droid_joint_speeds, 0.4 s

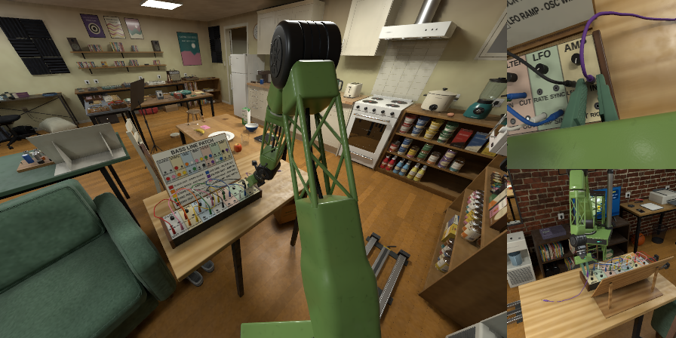R joints -10 34 128 131 21 -156, 775 186 864, 47 35 -81, 60 -80 0, 18. Torso joints 554. Base. Head -2 35. Camera 28 192 1493, 82 -3 -57, -3 -100 0

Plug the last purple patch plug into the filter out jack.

[0.00, -0.02, 0.00, -0.06, -0.03, 0.05, 0.82, 0.000, 0.000, 0.000, 0.000, 0.00, 0.00]
